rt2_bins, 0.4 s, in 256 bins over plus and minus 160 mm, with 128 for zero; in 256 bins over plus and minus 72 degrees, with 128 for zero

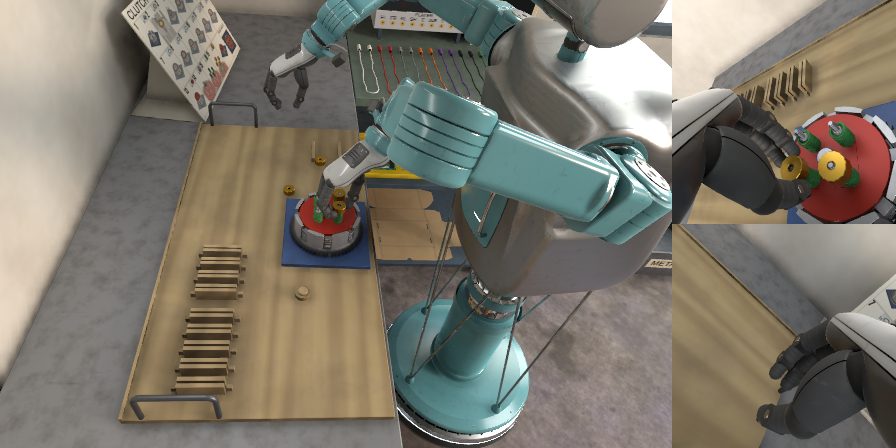R 537 -270 970, 0 0 -100, 100 1 0, 26, tips 15 26 125, 24 68 125, 6 67 125. L 430 62 961, 1 1 -100, -86 -50 -2, 22, tips 15 -27 124, 24 -64 125, 7 -65 125. Base. Camera 508 676 1552, -9 -69 -72, -100 4 8

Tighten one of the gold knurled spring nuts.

0 128 128 128 128 128 128 185 128 128 128 128 128 128 128 128 128 128 128 128 127 128 150 209 128 126 128 128 128 128 128 129 128 128 128 128
